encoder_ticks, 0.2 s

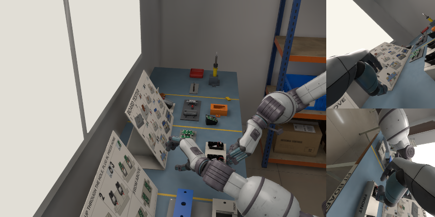R joints 55 29 -54 124 20 -64 -27, 625 56 869, 66 -9 -74, 15 99 2, 7, tips 24 39 133, 26 78 135, 9 54 93. L joints 46 26 -17 95 77 -36 -56, 829 119 889, 59 -40 -70, -40 61 -68, 57, tips 21 -19 153, 30 -97 155, 5 -97 154. Torso joints 462. Base. Camera 709 1095 1660, 15 -86 -49, -99 -17 0
2668,2380,1438,3460,2275,1320,1741,7,24,39,133,26,78,135,9,54,93,2567,2341,1856,3130,2929,1639,1411,57,21,-19,153,30,-97,155,5,-97,154,462,0,0,2048

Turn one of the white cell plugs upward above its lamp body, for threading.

2641,2372,1453,3442,2247,1349,1770,4,24,40,133,26,77,135,8,54,93,2567,2341,1856,3130,2929,1639,1412,57,21,-19,153,30,-97,155,5,-97,155,462,0,0,2048
